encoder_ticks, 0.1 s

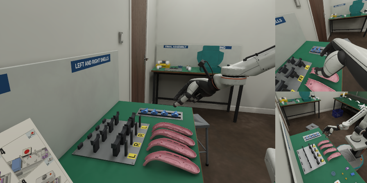R joints -7 -14 136 -87 38 147, 603 -42 185, 68 17 -71, 27 -96 3, 38, tips 22 26 177, 21 108 178, 9 62 105, -14 57 94, -30 55 85. Torso joints 399. Base. Camera 425 784 476, 41 -86 -29, -90 -43 1
1970,1890,3601,1058,2478,3719,38,22,26,177,21,108,178,9,62,105,-14,57,94,-30,55,85,399,0,0,2048

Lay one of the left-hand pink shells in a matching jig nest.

1972,1885,3596,1072,2480,3701,38,22,25,177,22,108,178,9,62,105,-14,58,93,-29,55,85,373,0,0,2048
